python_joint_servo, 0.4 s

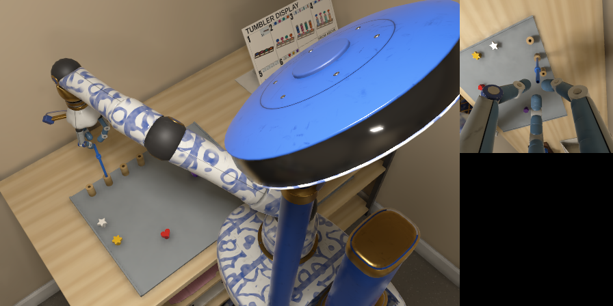R joints -42 56 -48 48 38 88 61, 614 248 1083, 0 0 -100, 61 -79 0, 19, tips 0 -18 147, 15 9 146, -15 9 147. Torso joints 593. Base. Camera -294 468 2084, 48 -38 -79, -64 -77 -2
arm.servo_j([-0.731, 0.982, -0.832, 0.836, 0.666, 1.528, 1.062])
arm.gripper.move(0.019)
arm.move_thumb(0.000, -0.018, 0.147)
arm.move_index(0.015, 0.009, 0.146)
arm.move_middle(-0.015, 0.009, 0.147)
torso.move(0.593)
base.move(0.000, 0.000, 0.000)

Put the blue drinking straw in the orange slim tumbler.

arm.servo_j([-0.733, 1.009, -0.817, 0.865, 0.674, 1.474, 1.053])
arm.gripper.move(0.020)
arm.move_thumb(0.000, -0.019, 0.146)
arm.move_index(0.015, 0.008, 0.146)
arm.move_middle(-0.015, 0.009, 0.146)
